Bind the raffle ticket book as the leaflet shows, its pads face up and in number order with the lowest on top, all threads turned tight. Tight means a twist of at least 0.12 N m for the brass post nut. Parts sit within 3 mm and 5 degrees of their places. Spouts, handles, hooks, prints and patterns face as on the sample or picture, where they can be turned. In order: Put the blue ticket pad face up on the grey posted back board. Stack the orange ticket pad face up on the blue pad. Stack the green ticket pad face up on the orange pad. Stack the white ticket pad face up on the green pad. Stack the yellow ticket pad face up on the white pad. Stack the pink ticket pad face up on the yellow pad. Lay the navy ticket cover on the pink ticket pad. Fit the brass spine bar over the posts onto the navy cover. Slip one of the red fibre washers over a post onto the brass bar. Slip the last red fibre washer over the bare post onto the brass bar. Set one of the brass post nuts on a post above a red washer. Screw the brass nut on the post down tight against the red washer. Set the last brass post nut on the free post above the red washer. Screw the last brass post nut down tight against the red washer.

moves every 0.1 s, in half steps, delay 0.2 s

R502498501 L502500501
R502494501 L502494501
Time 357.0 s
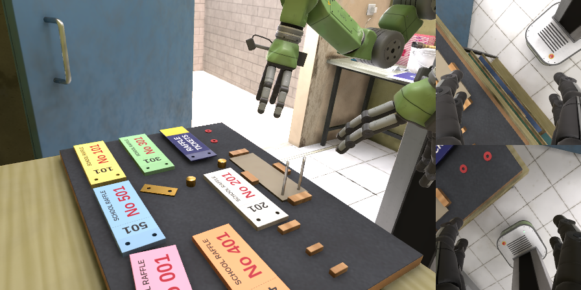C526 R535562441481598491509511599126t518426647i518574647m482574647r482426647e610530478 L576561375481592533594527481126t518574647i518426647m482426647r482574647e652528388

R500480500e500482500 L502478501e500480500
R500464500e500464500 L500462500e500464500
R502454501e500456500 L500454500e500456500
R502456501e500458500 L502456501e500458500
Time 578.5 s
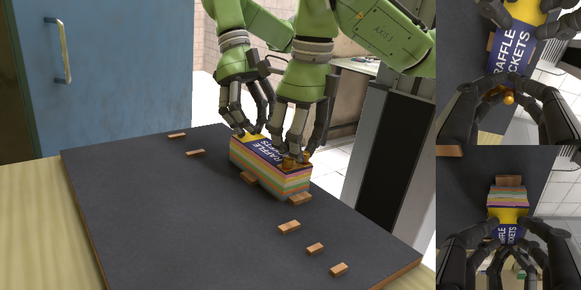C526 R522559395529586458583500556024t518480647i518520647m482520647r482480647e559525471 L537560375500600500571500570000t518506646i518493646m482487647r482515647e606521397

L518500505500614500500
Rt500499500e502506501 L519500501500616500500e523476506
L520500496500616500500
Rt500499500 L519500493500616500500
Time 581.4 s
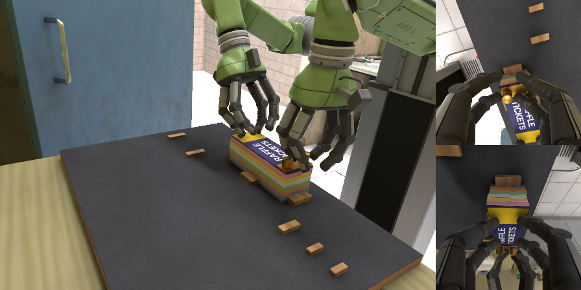C526 R522559395529586458583500556024t518480646i518520646m482520647r482480647e559525471 L542559367500600500405500470018t518518647i518483647m482482647r482516646e611509396

L512502513500386500500r500502501
L509500516500384500500
L506500519500384500500
Ri500506502 L504500520502384499500
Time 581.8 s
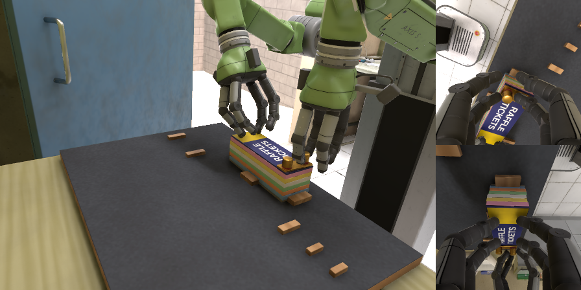C526 R522559395529586458583500556023t518480646i518520647m482520647r482480647e559525471 L544559369499600500453500412018t518518647i518483647m482482647r482517646e614513397

L499500519502384499500
L495500518502384499500
L490500517500384500500
Ri500506503 L487498514500384500500
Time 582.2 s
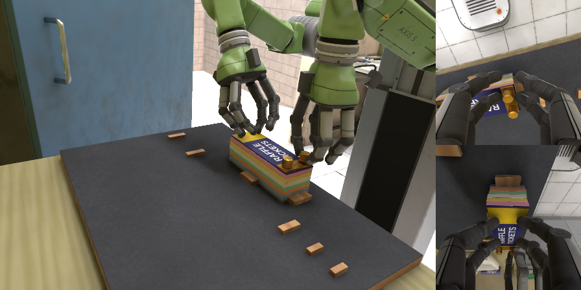C526 R522559395529586458583500556024t518480646i518520646m482520647r482480647e559525471 L545559373500600500536500407018t518518647i518483647m482482647r482517647e614519398

L484498511502384499500
L484500509502384499500t500496500i500503500m500503500r500497500
L485500504500384500500t500494500i500505500m500505500r500495500
L484500501500386500500t500494500i500505500m500505500r500495500
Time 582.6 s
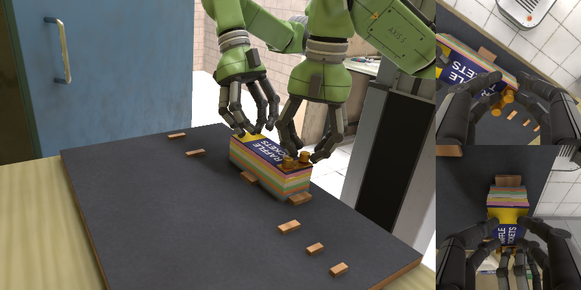C526 R522559395529586458583500556024t518480646i518520647m482520647r482480647e559525471 L542559376500600500594500467018t518518647i518483647m482482647r482517647e611523398

L482498497500384500500t500494500i500505500m500505500r500499500
L485498492500388500500t500494500i500505500m500503500
L489500491500406500500t500494500i500505500m500500499r500500499
L491500492500430500500t500495499i500506499m500500499
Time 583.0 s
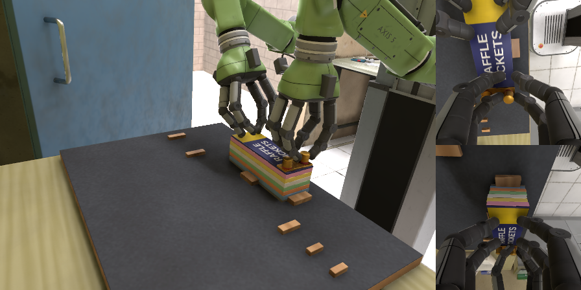C526 R522559395529586458583500556024t518480646i518520647m482520647r482480647e559525471 L538559375500600500586500550005t518510647i518489647m482486647r482516647e607525397

L497500497501462502500t500499499i500501499m500503499r500497499
L500500500501490502500t500496497i500506497m500509497r500492497
L502500501498504501500t500497498i500504498m500508498r500493498
L502500501498512501500t500493497i500510496m500513495r500488496
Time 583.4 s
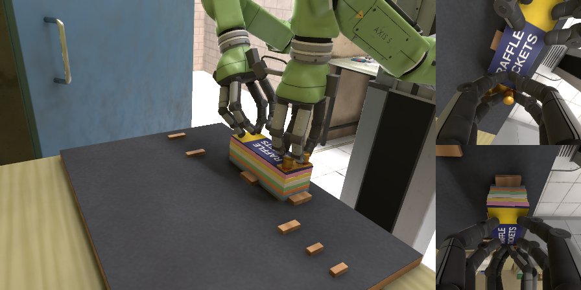C526 R522559395529586458583500556024t518480646i518520647m482520647r482480647e559525471 L536560374500600500558500582000t518506647i518492647m482486647r482516647e604525396

L506500505500534500500t500498499i500504498m500507498r500494498
L508500506500556500500
L513498509500584500500i500503499
L517500508500606500500
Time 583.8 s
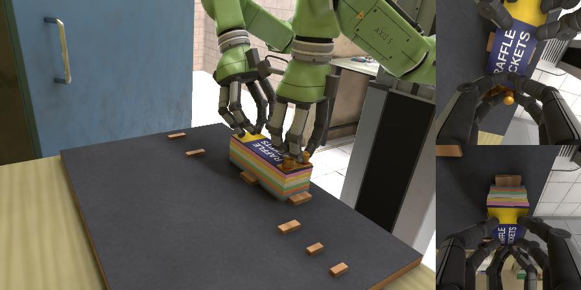C526 R522559395529586458583500556024t518480646i518520647m482520647r482480647e559525471 L537560375500600500571500570000t518505646i518493646m482488647r482515647e605525396

Ri500506502 L518500505500614500500t500497499
L520500503500614500500
L520500498500614500500
L519500494499616498500
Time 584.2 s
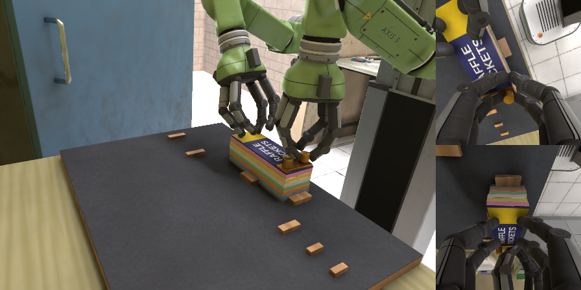C526 R522559395529586458583500556024t518480646i518520647m482520647r482480647e559525471 L540560376500600500600500500000t518506646i518493646m482488647r482515647e609522398

L516500489499616498500
L513500488500614500500
L510500485500616500500
L508500483498616501500
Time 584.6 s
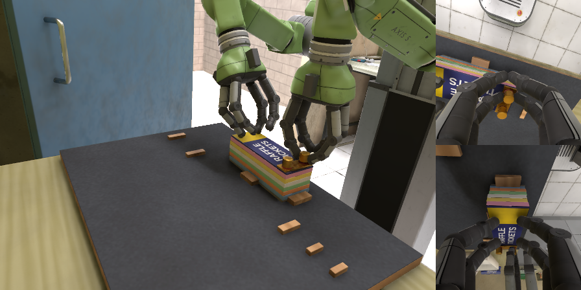C526 R522559395529586458583500556024t518480646i518520646m482520647r482480647e559525471 L544560374500600500566500424000t518505646i518493646m482487647r482515646e613519398

L503500482498616501500
L501500481500616500500
L496500480500614500500
L491498484500616500500
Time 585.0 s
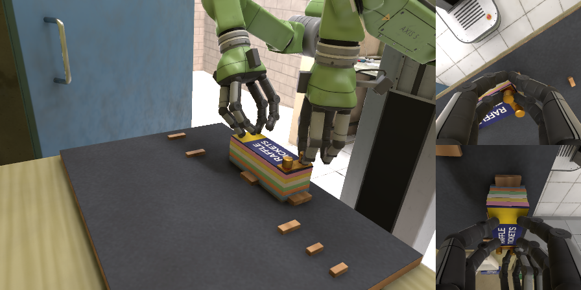C526 R522559395529586458583500556024t518480646i518520646m482520647r482480647e559525471 L545560371500600500485500401000t518505646i518493646m482487647r482515646e615515398

L488498487498616501500t500498499
L486500487498612501500
L487500491498594501500t500502500i500500499m500505498r500497499
L489500497500570500500t500508500i500494500m500500499r500501500e491498496
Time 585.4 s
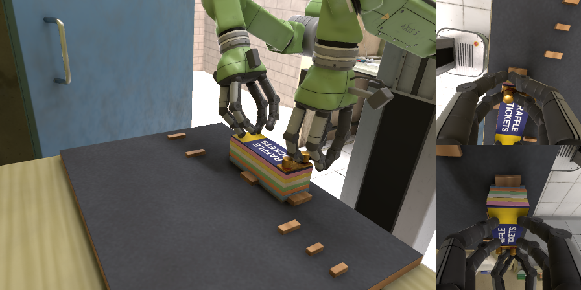C526 R522559395529586458583500556024t518480646i518520646m482520647r482480647e559525471 L543560367500600500415500447000t518506646i518493646m482487647r482513646e613510397

Ri500507503e504500505 L493498498500538500500t500511500i500491500m500497499r500503500
Lt500509501i500491501m500497500r500504501
L500498500501502502500m500497500
Ri500506503 Lm500498499r500502500
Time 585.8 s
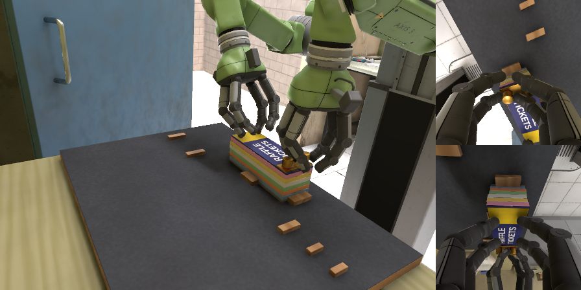C526 R522559394529586458583500556024t518480646i518521647m482520647r482480647e559525471 L541560366501600500401501488011t518514646i518487646m482484647r482515646e611508396

Lt500501500m500499500
Ri500506503
Lm500501500
Lm500501500
L502500501500498500500
L502498501500494500500
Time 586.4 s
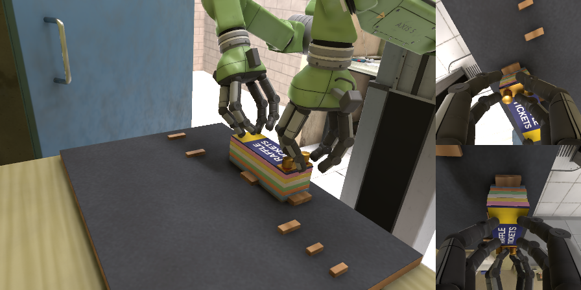C526 R522559395529586458583500556024t518480646i518520647m482520647r482480647e559525471 L541560367500600501401500488018t518517647i518483647m482482647r482518646e611508396

L502498501500492500500
L504500501500478500500
Ri500506502 L507500502500456500500
L510500505500430500500
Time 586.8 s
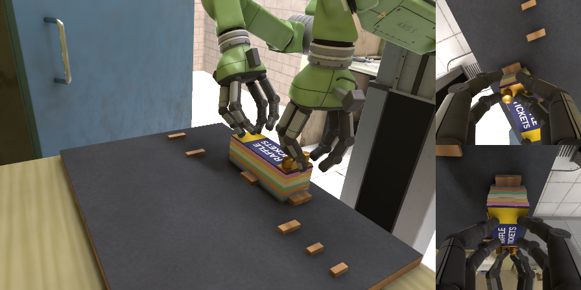C526 R522559395529586458583500556024t518480646i518520647m482520647r482480647e559525471 L541559367500600501402500482018t518517647i518483647m482483647r482518646e611508396

L515500508499406498500r500500501
L514502511499390498500r500502501
L510502514500384500500r500502501
L507500517500384500500
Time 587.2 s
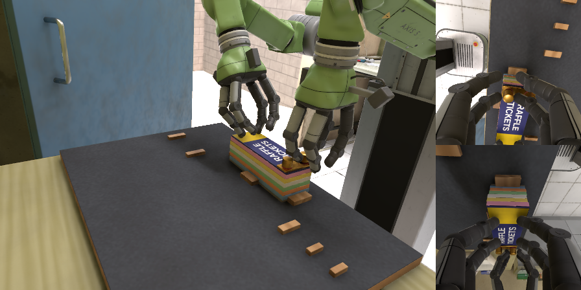C526 R522559395529586458583500556024t518480646i518520647m482520647r482480647e559525471 L544559368500600500427500432018t518517647i518483647m482483647r482517646e613511397

L506498519502384499500
L502498520502384499500
L497500520500384500500
L492500517500384500500
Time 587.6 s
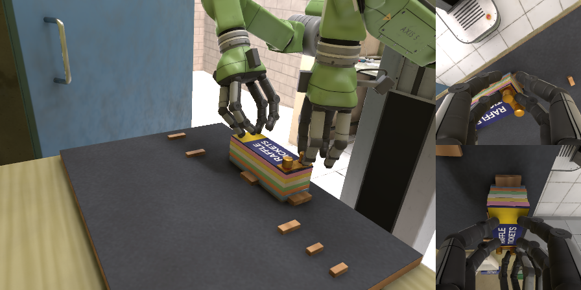C526 R522559395529586458583500556024t518480646i518520647m482520647r482480647e559525471 L545559371499600500505500400018t518517647i518483647m482483647r482518647e614516398

L490500515502386499500
Ri500505502 L487500512502384499500
L484500511500384500500
L483500507500384500500t500495500i500505500m500505500r500495500
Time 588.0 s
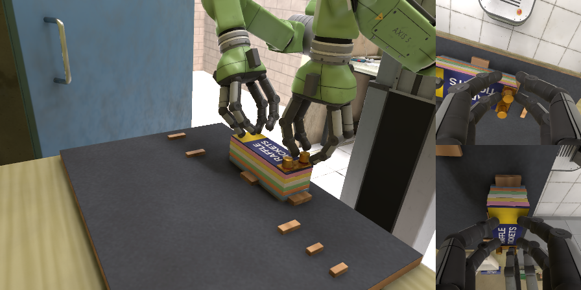C526 R522559395529586458583500556024t518480646i518520647m482520647r482480647e559525471 L543560375500600500579500439018t518517647i518483647m482483647r482518647e613521398

L482498501500384500500
L482498497500386500500t500495500i500505500m500505500r500495500
Ri500505503 L484500494500386500500t500495500i500505500m500506500r500499500
L488500493500396500500t500495500i500505500m500501500r500499499
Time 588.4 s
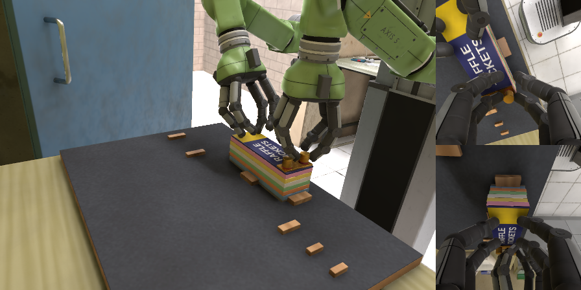C526 R522559395529586458583500556024t518480646i518520646m482520647r482480647e559525471 L539560376500600499598500521010t518513647i518487647m482486647r482516647e608525397

L491500492501416502500t500495500i500505500
L494500495501446502500t500495500i500505500
L499500498500478500500t500499499i500502499m500506498r500495499
L502500499500498500500t500496498i500507497m500511496r500490497
